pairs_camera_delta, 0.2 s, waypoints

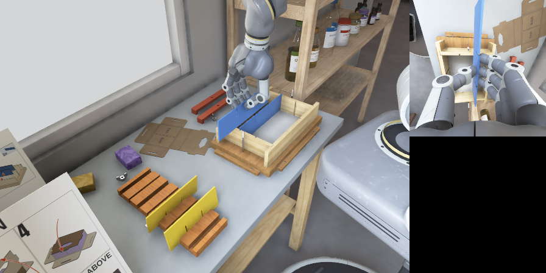R 116 -102 891, -6 71 70, -75 -49 43, 0, tips 0 -13 175, 30 9 178, 0 9 177, -30 8 178. Camera 675, -6 -78 -62

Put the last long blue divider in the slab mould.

position x=+48 y=-18 z=+17 rotation rx=+0.7 ry=+0.0 rz=-0.1 thumb thumb_x=+0 thumb_y=+18 thumb_z=-8 index index_x=+0 index_y=-9 index_z=-3 middle middle_x=+0 middle_y=-6 middle_z=-2 ring ring_x=+0 ring_y=-10 ring_z=-4
